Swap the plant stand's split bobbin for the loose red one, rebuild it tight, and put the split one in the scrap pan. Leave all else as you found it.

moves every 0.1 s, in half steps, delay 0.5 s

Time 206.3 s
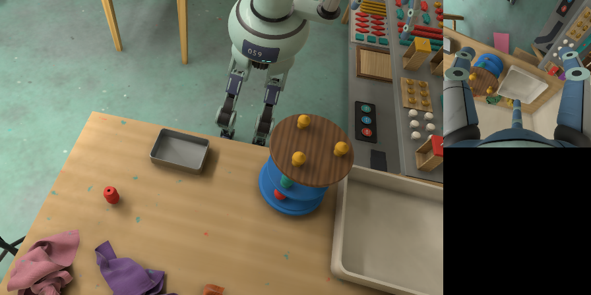C559 R608621430500600499596500471142t500418647i571541647m429541647e559559503

hold
B503499504
B512495513
B525491525
B537487538
B546484547
B553481554
B557480559
B560480562
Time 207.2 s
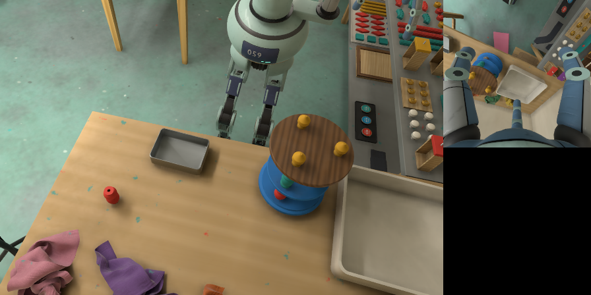C559 R609621429500600499597500475142t500418647i571541647m429541647e557559499

B558481560
B553483554
B546484548
B537487539
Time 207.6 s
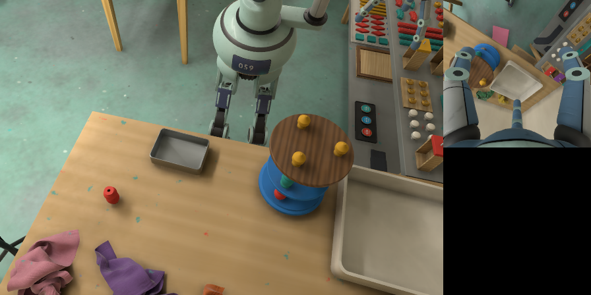C559 R609621419500600499600500491142t500418647i571541647m429541647e547559480

B525491527
B513495514
hold
hold
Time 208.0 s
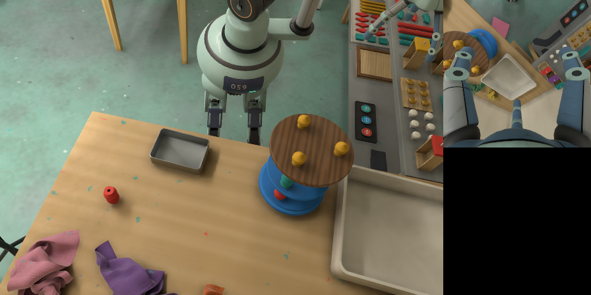C559 R612622408500600499600500508142t500418647i571541647m429541647e540559459

hold
hold
hold
hold
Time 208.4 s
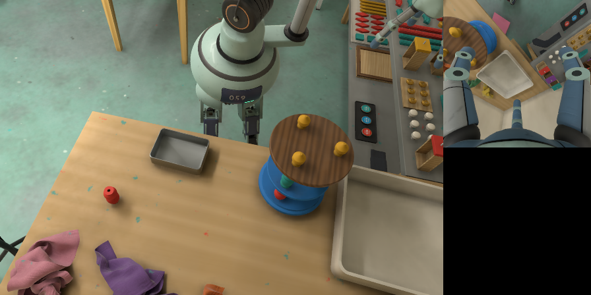C559 R613622405501600499599500513142t500418647i571541647m429541647e539559452

hold
R493504489500516500500t500505500i495497500m505497500
R485506476500534500500t500512500i490494500m510494500
R480508469500546500500t500511500i490494500m510494500
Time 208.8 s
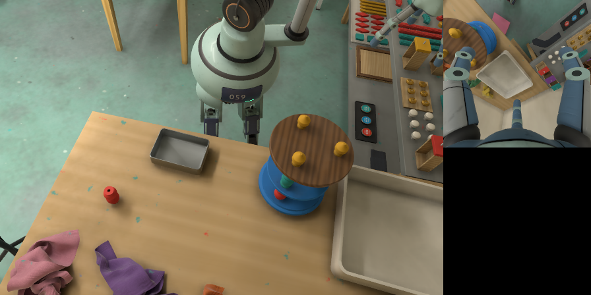C559 R613621405501600499599500513142t500418647i571541647m429541647e539559452

R478510469500554500500t500509499i491495499m509495499
R476512466500562500500t500506500i491495500m509495500
R475512462500568500500t500505500i490495500m510495500
R475512462500572500500t500506500i490494500m510494500
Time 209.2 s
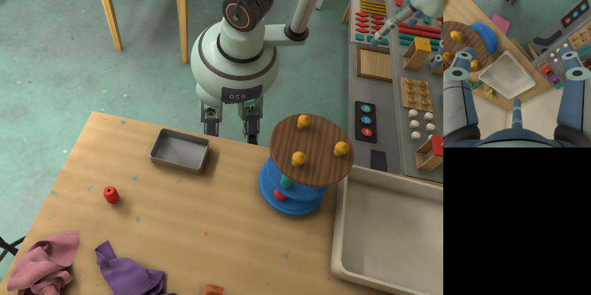C559 R611622403501600499600499501135t500424647i565538647m435538647e539559452

R478510467500572500500t500507500i490494500m510494500
R480510469498572502500t500508500i490494500m510494500
R480512469498572502500t500508500i490494500m510494500
R480514471500570500500t500508500i490494500m510494500
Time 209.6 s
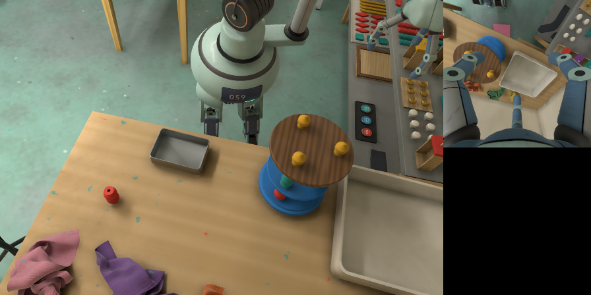C559 R606625395501600500590499456110t500435647i553531647m447531647e539559450

R480514471500572500500t500509500i490494500m510494500
R482512471500572500500t500509500i489494500m511494500
R482512471500572500500t500511500i495497500m505497500
R481514473500572500500t500512500i495497500m505497500
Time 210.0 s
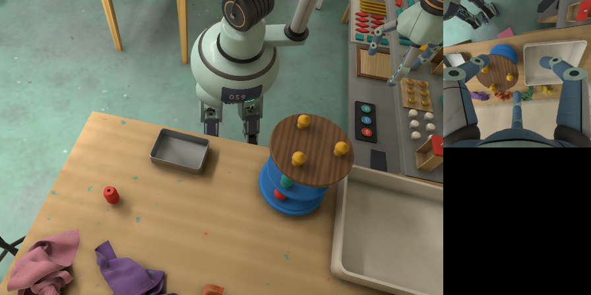C559 R601627388500600499554499416085t500444647i541524647m459524647e539560448

R481514473498572500500t500512500
R481514475498572500500t500504499i492496498m508496498
R483516475500572500500t500518493i475485488m525486488
R483518475500570500500t500507498i493496497m507496497
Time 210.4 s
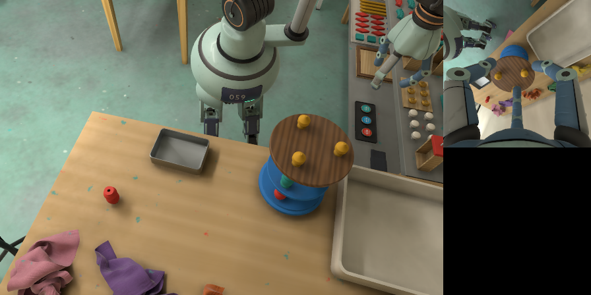C559 R597630382500600500502500400059t500456647i530517647m470517647e539560446

R483518473500570500500t500518495i484491492m516491492
R483518473500572500500t500494504i514508506m486508506
R483520475500572500500i514508506
R483522475500572502500
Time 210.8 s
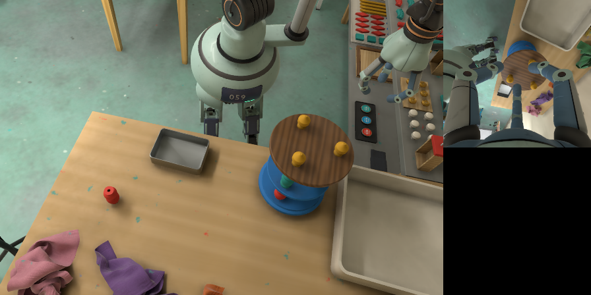C559 R593633376501600499449500414034t500469645i519511644m481511644e539561444

R483524475500572502500t500496501
R485526476500572500500
R485530478498572500500
R487532480498570500500
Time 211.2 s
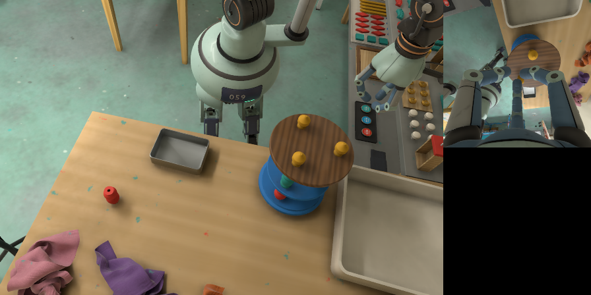C559 R590637370501600499412500453033t500473646i520512645m480512645e540562441

R487534480500572500500
R488538484500568500500
R492544487500564500500
R495542491500552500500
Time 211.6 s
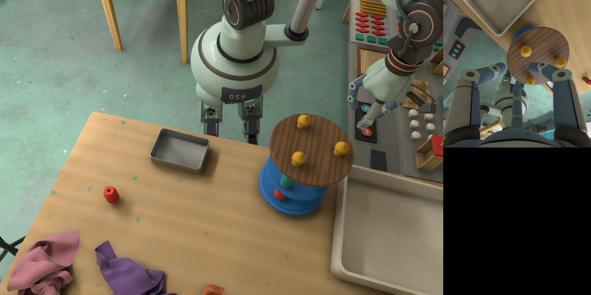C559 R586643365500600499400500505045t500469647i526515647m474515646e541563437

R497538494500542500500
R498532498500524500500
R498526500498512500500
R500514500
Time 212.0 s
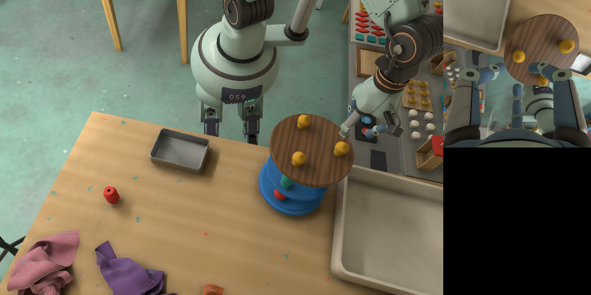C559 R584652361501600499416501554045t500469647i526515647m474515646e542565434

hold
hold
R500520502502498502500
R497540504
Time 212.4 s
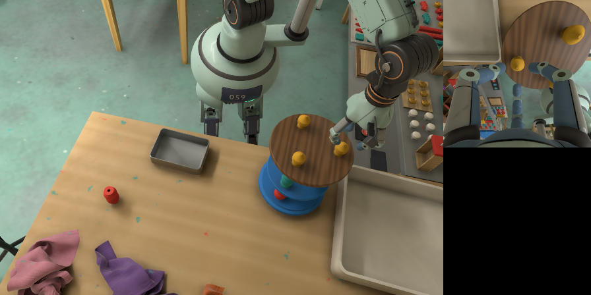C559 R583659360501600499429501571045t500469647i526515647m474515646e542566432

R498546502
R500536500
R500522500
hold
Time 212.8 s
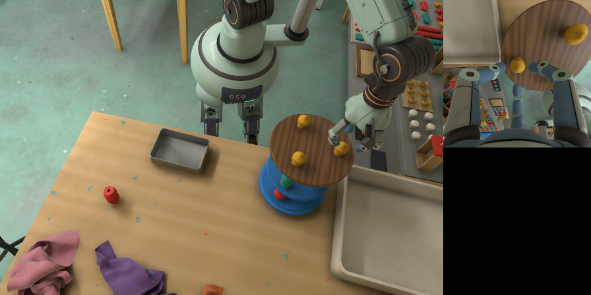C559 R583660360501600499429501571045t500469647i526515647m474515646e542566432

hold
hold
Rt500505500i495497500m504497500
hold
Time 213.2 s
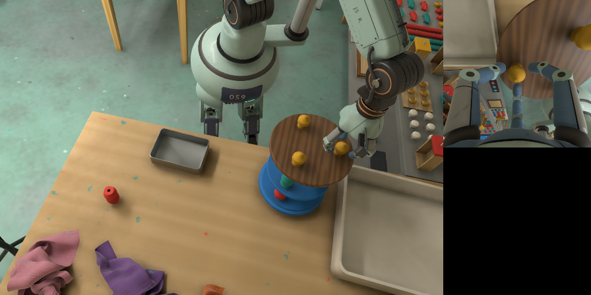C559 R583669361500600500429500570045t500469647i526515647m474515646e544568429

Rt500505500i495497500m504498500
Rt500505500i495497500m504498500
Rt500505500i495497500m504498500
Rt500505500i495497500m504498500
Rt500500499i499499500m504498500
Rt500502499i498499499m501499500
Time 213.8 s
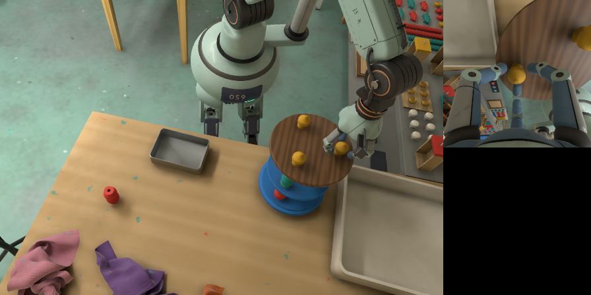C559 R583669361500600500429500570037t500473647i523513647m477513647e544568429

Rt500509497i489494495m508495496
Rt500516494i482490490m516491491
Rt500517493i480488489m518490490
Rt500513494i484490491m514491492
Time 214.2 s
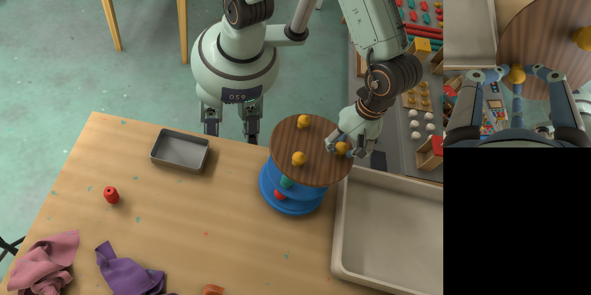C559 R583669361500600500429500570029t500476647i519511648m481511647e544568429

hold
R498502502m514491493
R498504502500496500500
R498502502500486500500t500514494i483490491m515491492
R498502502500480500500t500516493i481489490m517490491
R498502502500480500500t500518492i480487488m520490489
R500502502502482500500t500519491m522490488
R500502502502484500500i482486488
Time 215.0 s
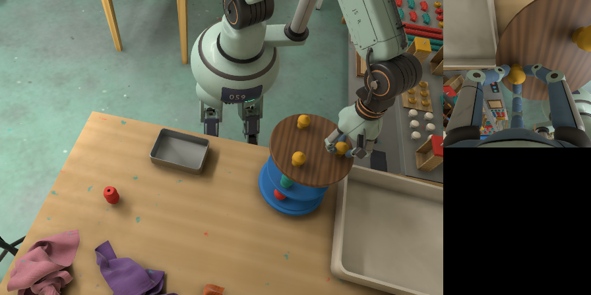C559 R583669361500600499428500570026t500478647i518510646m482510646e544568429

R500502502500486502500i482485488m523491488
R499502504500486502500i483484489m523492488
R499502504500488500500
R500502502500490500500i484482489m524493488
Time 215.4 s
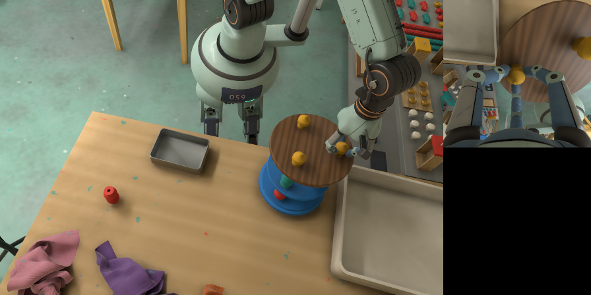C559 R583669361500600499420501560026t500478647i515511646m481508646e544568429

R498502502502490500500
R498502502502488500500i484481488m524495489
R498502502500488500500
R498502502500486500500i485480488m524496489
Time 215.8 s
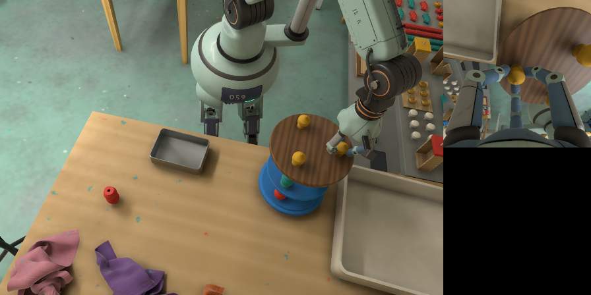C559 R583669361500600499415500552026t500478646i515512646m480508646e544568429

R498502502500484500500
R498502500500482500500i486478488m524497489
R500502500500480500500
R500502500502478500500
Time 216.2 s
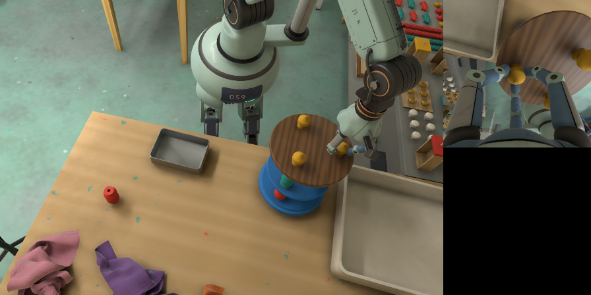C559 R583669361500600499411500545025t500478646i515513646m481507646e544568429

R498502500502482500500i487476488m524498489
hold
hold
R500502500500496500500
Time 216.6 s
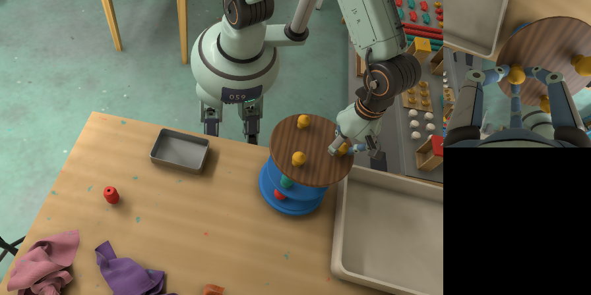C559 R583669361500600499406500535025t500478646i515513646m481507645e544568429

R500502500500494500500t499519491i487476487m522496489
R500502500500492500500
R500502500500490500500
R498502498500488500500m519494490
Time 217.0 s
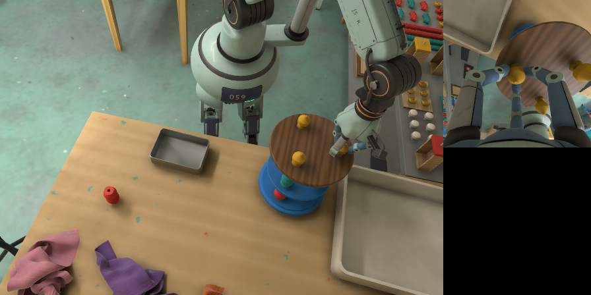C559 R583669361500600500404500528025t500477647i516512646m483509645e544568428

R498502498500486500500
R498502498500484500500i481480486m516492491
R498502498500482500500i480481487m514491492
hold
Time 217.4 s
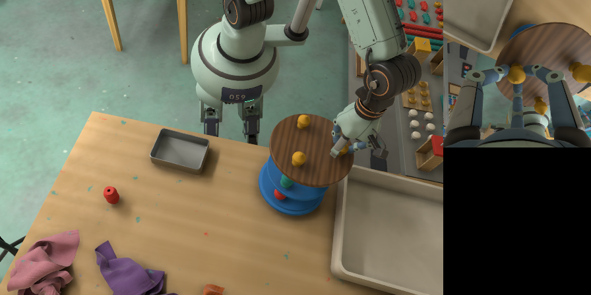C559 R583669361500600500403500523025t500477647i519509647m486511645e544568429

R501502496i479483487m513490492
hold
Rt500520491m512489492
Rt500519491i480484487m511489493
